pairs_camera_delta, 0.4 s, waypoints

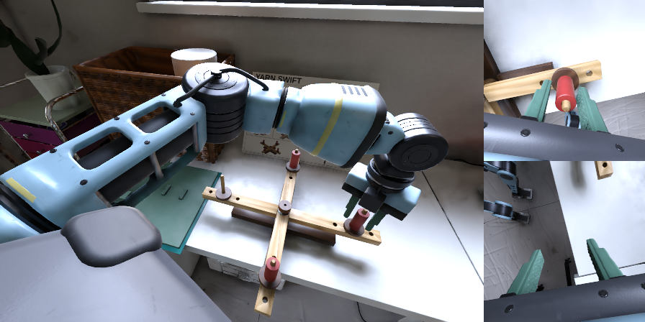R 415 189 283, -34 63 70, 31 -63 71, 62. L 262 128 453, 0 76 65, 72 46 -53, 37. Base. Head 39 41. Camera 510, 0 -75 -66

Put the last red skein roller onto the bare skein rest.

R: position x=+0 y=+0 z=+0 rotation rx=+0.1 ry=-0.3 rz=-0.1 | L: position x=-26 y=-46 z=-26 rotation rx=+0.3 ry=+0.7 rz=+0.3 | base forward=+0 left=+0 turn_left=+0.0 | head pan=-0.5 tilt=-0.1
